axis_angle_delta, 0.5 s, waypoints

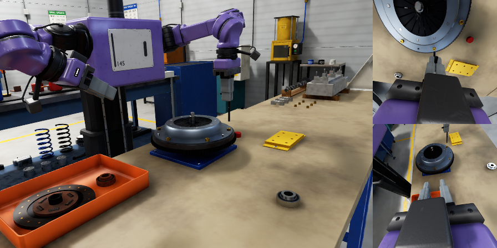R 427 -321 264, -4 85 -53, 100 5 0, 26. L 505 75 193, -1 0 -100, -8 100 0, 5. Base. Camera 994 -668 361, -65 71 -28, 75 66 -5

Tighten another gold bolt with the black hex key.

right position: 0.0 0.0 0.0
left position: 0.0 0.0 -1.1; rotation: -0.72 -0.49 0.48 0.5; gripper: 0.0
base: 0.0 0.0 0.0
